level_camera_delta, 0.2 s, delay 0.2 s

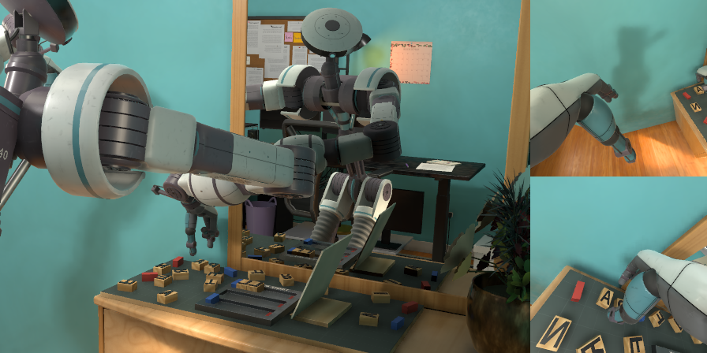R -175 558 1921, 1 100 4, 54 -4 84, 40, tips 21 17 153, 22 99 155, 9 55 92. L -597 164 1883, 0 100 0, -25 0 -97, 119, tips 22 14 152, 30 -130 154, 6 -130 154. Camera 649, 1 17 98, 100 -3 0

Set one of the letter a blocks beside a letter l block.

R490521512501500498501t500500500i500500500m500500500 L500500500500500500500
